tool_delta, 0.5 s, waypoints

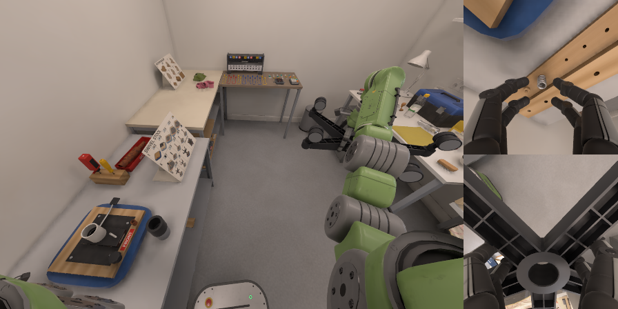R 492 445 518, 0 100 0, 43 0 90, 118, tips 17 -64 145, 18 70 144, -18 46 146, -18 -40 146. L -777 757 -3, -20 96 -17, 64 0 -76, 38, tips 18 27 147, 18 -27 147, -18 -26 146, -18 26 146. Base. Camera 1536, 0 71 70, 100 0 0

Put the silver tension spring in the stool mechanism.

R500499495500498500485t502555495i493428494m496425460r497569462 L514503546500501499501i500500500m500500500r500500500 B500500500
